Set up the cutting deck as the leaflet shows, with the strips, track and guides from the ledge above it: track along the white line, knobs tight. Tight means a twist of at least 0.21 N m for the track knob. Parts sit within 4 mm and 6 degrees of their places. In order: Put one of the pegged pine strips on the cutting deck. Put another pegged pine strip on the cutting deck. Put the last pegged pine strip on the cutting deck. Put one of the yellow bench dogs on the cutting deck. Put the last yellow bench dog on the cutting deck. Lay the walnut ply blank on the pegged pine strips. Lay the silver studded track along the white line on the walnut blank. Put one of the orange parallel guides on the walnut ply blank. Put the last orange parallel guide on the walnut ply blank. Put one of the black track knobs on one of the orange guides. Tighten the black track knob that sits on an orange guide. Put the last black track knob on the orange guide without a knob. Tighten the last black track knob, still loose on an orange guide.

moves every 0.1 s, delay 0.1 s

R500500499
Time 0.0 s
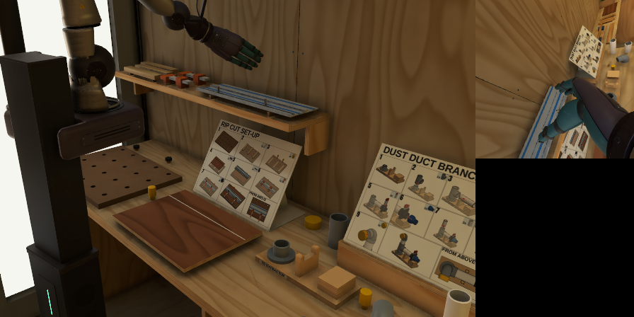C523 R499560603540543581580528446096t515488623i521606624m504606625r487607622l472604602e394476548

hold
R499500501499499500500
R499501503498498500500
R497502507497496499500
R496504510496494499500
R495505514494492498500
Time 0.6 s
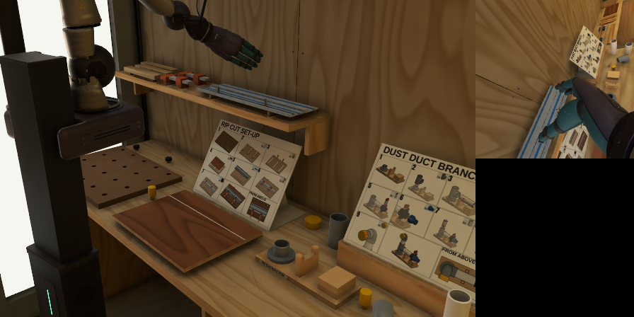C523 R498561604539544581581527447096t515488623i521606624m504606625r487607622l472604602e394476548

R493507517492490498500
R491508521491489497500
R489509524489487497500
R487510526488485496500
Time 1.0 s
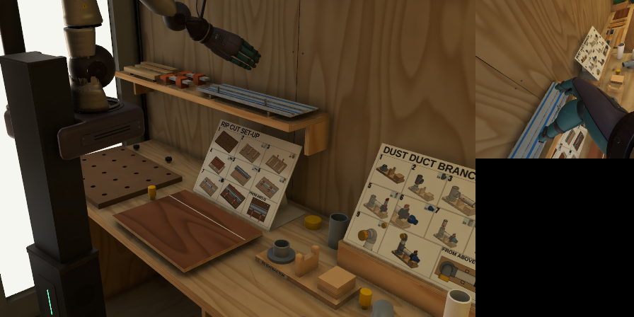C523 R496563610531550581587520454096t515488623i521606624m504606625r487607622l472604602e397476549

R486512528486484496500
R484513530485482495500
R482513531484481494500
R479513532484479492500e509500512
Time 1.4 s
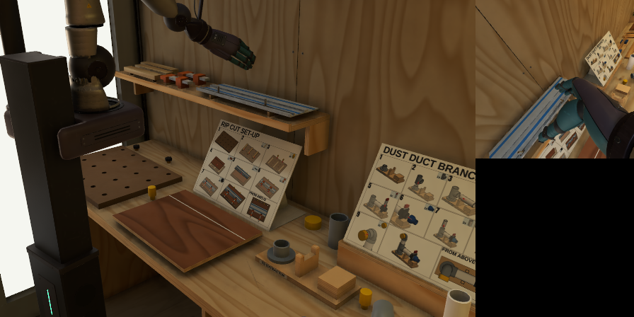C523 R492567617521560577593511466096t515488623i521606624m504606625r487607622l472604602e400475551

R477513532483479491500e506500515
R475514534482477490500e504501518
R471515538479474487500e502501522
R468514540478472485500e499502523
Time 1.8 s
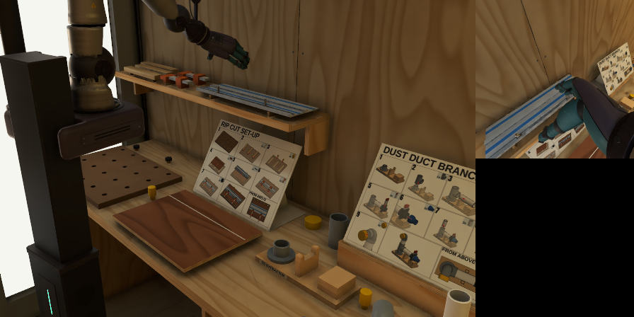C523 R486571626511570571598502483096t515488623i521606624m504606625r487607622l472604602e403475553

R468512538479472485500e496502523
R470509532482475485500
R471508529483476486500
R471506527484477485500
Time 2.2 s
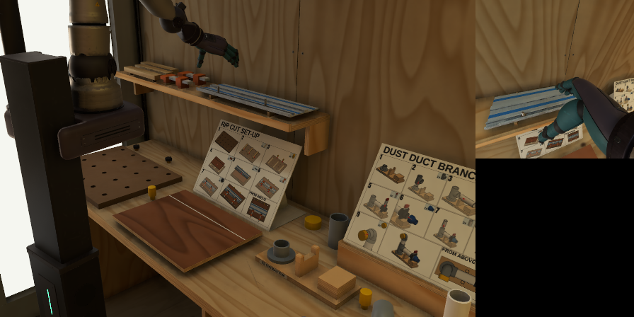C523 R476576639504585553597484517096t515488623i521606624m504606625r487607622l472604602e402476562

R472504525485478485500
R472502524486479485500e485503514
R474501522487480485500e483503513
R475499520489481486500e482503511
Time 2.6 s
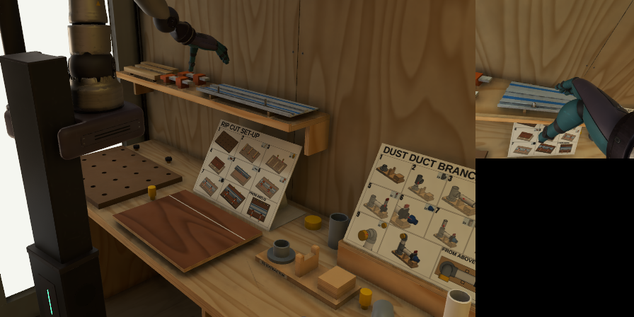C523 R468578646507591540588476540096t515488623i521606624m504606625r487607622l472604602e400477565

R477498518490483486500e484503508
R479497515491485487500e485502506
R481497513493487488500e487502504
R483496511494488490500e488501503
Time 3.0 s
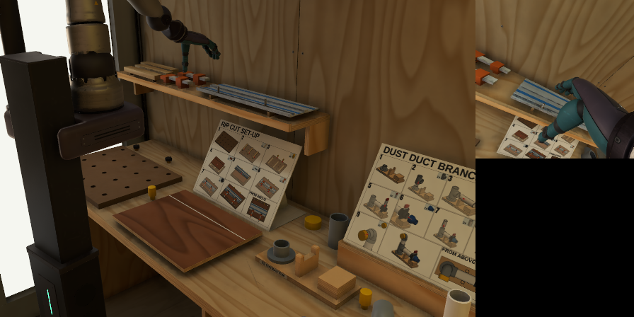C523 R461578652514594531574469560096t515488623i521606624m504606625r487607622l472604602e394478569

R486496509495490492500e490501502
R489496506496492493500
R492497504497494495500
R495498502
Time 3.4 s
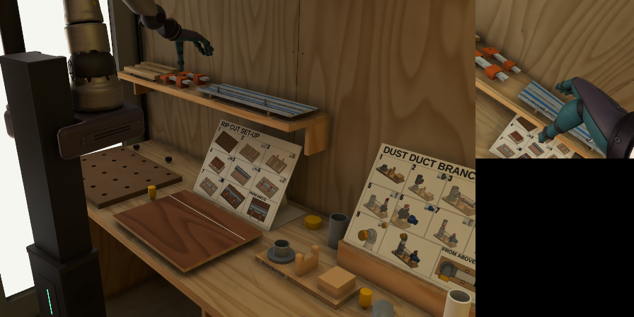C523 R456577655520594527563467570096t515488623i521606624m504606625r487607622l472604602e391478570

hold
hold
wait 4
R501499496
hold
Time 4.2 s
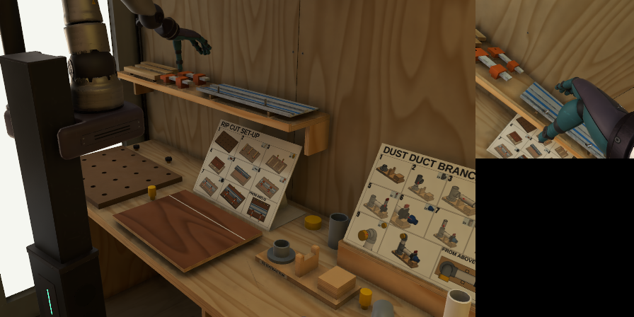C523 R455577656522594526560466572096t515488623i521606624m504606625r487607622l472604602e390478570

hold
hold
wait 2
Rr500497501
Ri501500500m501500500r500476499l501488505
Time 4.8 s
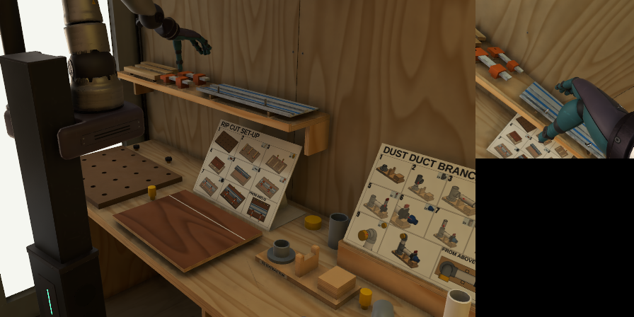C523 R455577656522594526560466572096t515488623i521606624m504606625r487606622l472604602e390478569

Ri502500500m502500500r501442481l504457504
Rr502440455l507437481
Ri502500500r503462450l506450456
Rl503478459
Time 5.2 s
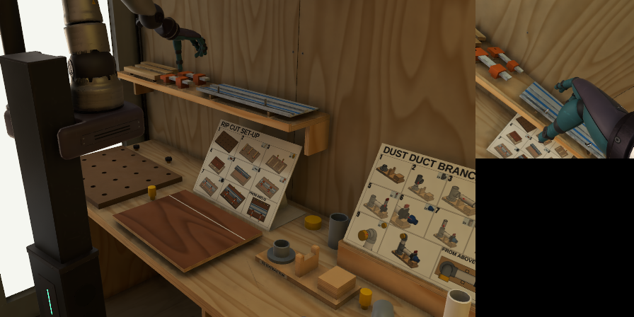C523 R455577656522594526560466572096t515488623i523605624m506606625r489543591l477548597e390478569

Rr501499489l500498478
Rr500500498l500501491
Rr500500496 B499501499
B493506496
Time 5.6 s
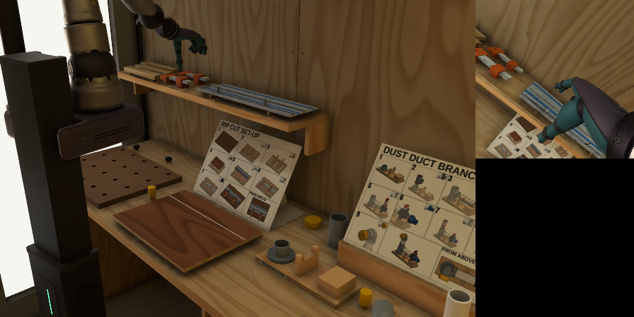C523 R455577656522594526560466572096t515488623i524605624m506606625r490540570l478539562e390478569

Rr500501497 B483516491
B473526484
Rr500500499 B464535479
B458541476
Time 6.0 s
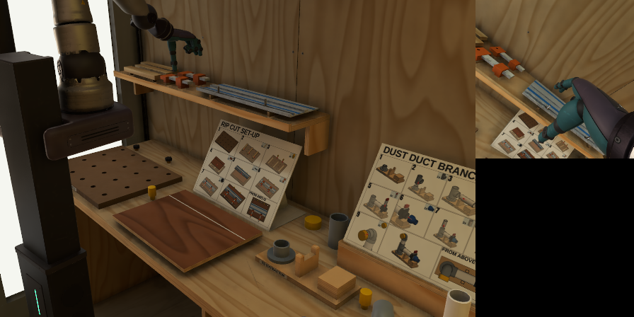C523 R447577651522594525563466570096t515488623i524605624m506606625r490540567l479539560e377478567

B455544474
B455544474
B458541475
B463537478
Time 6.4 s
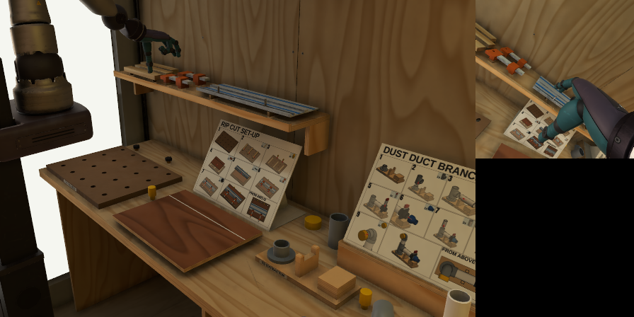C523 R428577645525594523568466565096t515488623i524605624m506606625r490540566l479539560e354478566

B470529482
R503500499 B478520487
B489510493
B497505498
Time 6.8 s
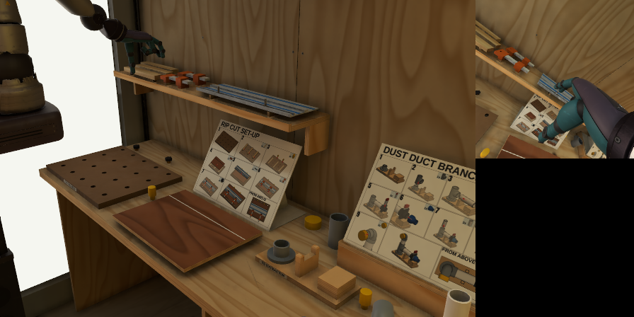C523 R419576642526594522571466562096t515488623i524605624m506606625r490540566l479539560e343478566

B501508500
B502517500
B501527500
B501535500
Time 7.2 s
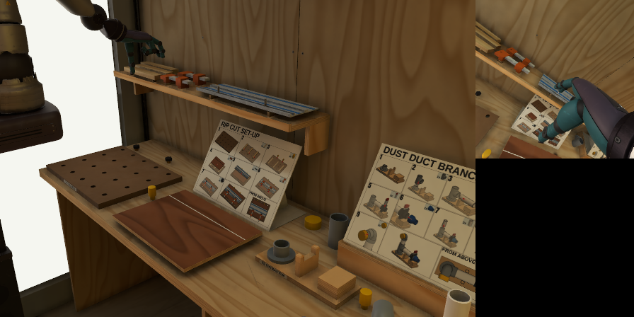C523 R418577645525594523571466562096t515488623i524605624m506606625r490540566l479539560e340478569

B501542500
B501548500
B501554500
B502559500
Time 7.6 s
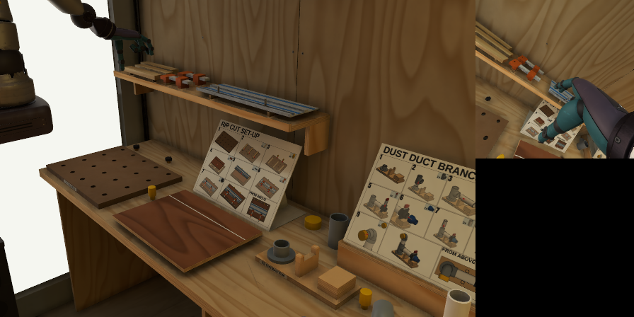C523 R406577659525594522571466562096t515488623i524605624m506606625r490540566l479539560e329478582

B503563500
B502565500
B502567500
B502568500
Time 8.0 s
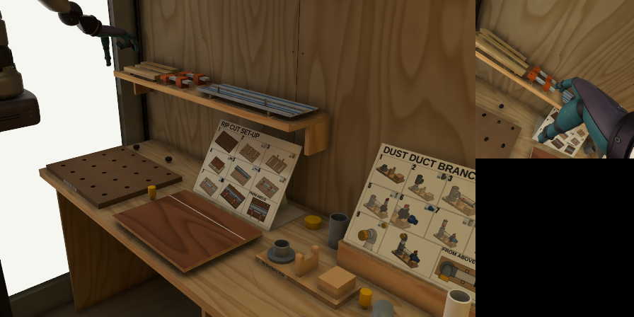C523 R389577680525594522571466562096t515488623i524605624m506606625r490540566l479539560e313478602

B503569500
B502567500
B502565500
B502561499
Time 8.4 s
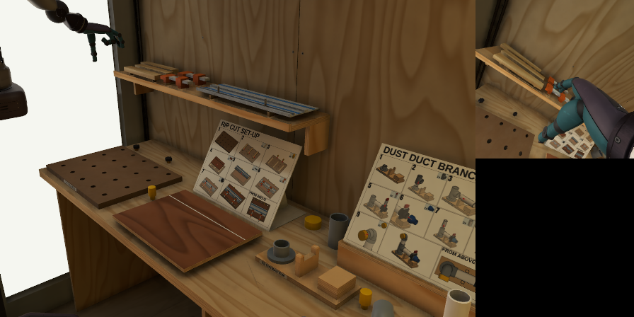C523 R371577702525594522571466562096t515488623i524605624m506606625r490540566l479539560e295478624

B502556499
B502550500
B502545500
B501538500
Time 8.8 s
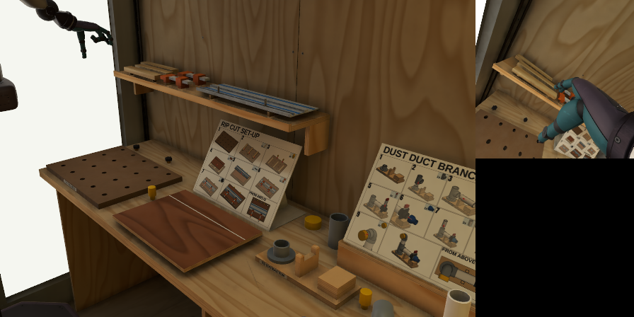C523 R357577719526594522571466562096t515488623i524605624m506606625r490540566l479539560e280478642

B501530500
B501522500
B501513500
hold
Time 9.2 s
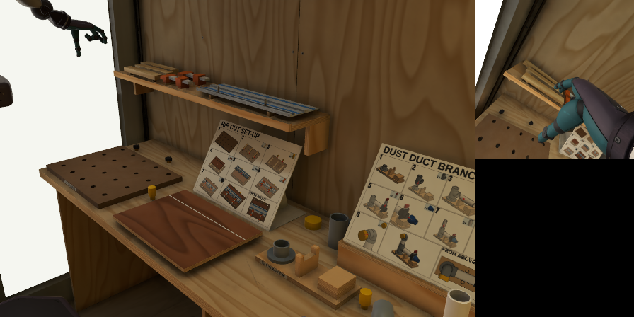C523 R349577728526594522571466562096t515488623i524605624m506606625r490540566l479539560e272478652

hold
hold
hold
hold
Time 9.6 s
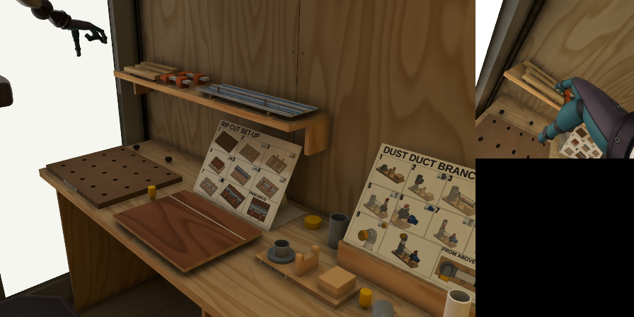C523 R349577728525594522571466562096t515488623i524605624m506606625r490540566l479539560e271478653

R510504507499500501500t500506501i500491501m500493500
R521509514t500512501i500485501m500488500
R532515522498500503500t500513501i500486500m500488500
R538519527497500503500t500513500i500489500m500488500
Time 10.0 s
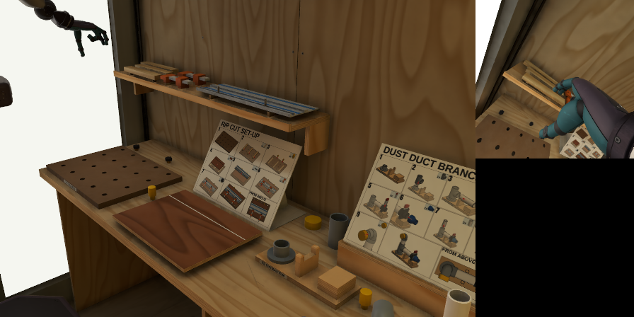C523 R352578731525594521571467562084t515496624i524593626m506597625r490540566l479539560e273479656

R542521530497500504500t500512500i500488500m500488500
R543521531497500504500t500513500i500488500m500488500
R544521531498501504500t500511500i500495500m500489500
R544521532498501504500t500504500i500496500m500495500
